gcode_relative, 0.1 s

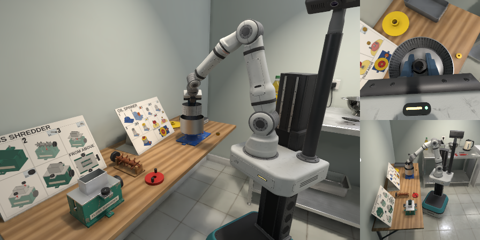R 160 -493 247, -29 -57 -77, -90 45 0, 24. Base. Camera 797 574 542, -43 -85 -31, -89 46 -2

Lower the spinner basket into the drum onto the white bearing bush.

G91 G1 X0.2 Y-1.1 Z-14.7 A0.0 B0.0 C0.0 S18.3
